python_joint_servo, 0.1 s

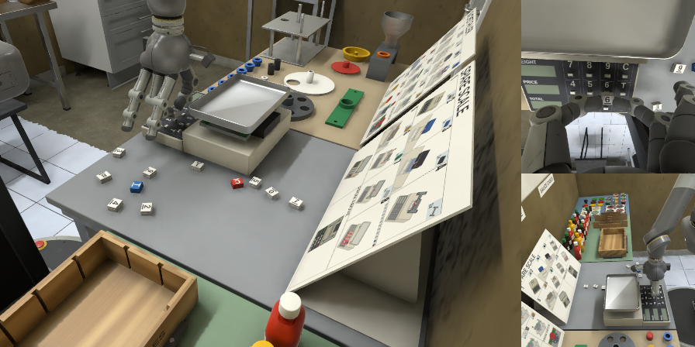R joints -68 27 -18 119 1 42 117, 344 354 64, 0 -4 -100, 6 -100 4, 14, tips 0 -21 158, 30 113 166, 0 17 160, -30 113 166. Torso joints 768. Camera 847 -178 470, -35 69 -63, 86 50 7
arm.servo_j([-1.182, 0.479, -0.317, 2.085, 0.014, 0.740, 2.045])
arm.gripper.move(0.014)
arm.move_thumb(0.000, -0.021, 0.158)
arm.move_index(0.030, 0.113, 0.166)
arm.move_middle(0.000, 0.017, 0.160)
arm.move_ring(-0.030, 0.113, 0.166)
torso.move(0.768)

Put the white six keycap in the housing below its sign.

arm.servo_j([-1.180, 0.488, -0.314, 2.083, 0.021, 0.732, 2.047])
arm.gripper.move(0.000)
arm.move_thumb(0.000, -0.019, 0.157)
arm.move_middle(0.000, 0.014, 0.159)
arm.move_ring(-0.030, 0.115, 0.165)
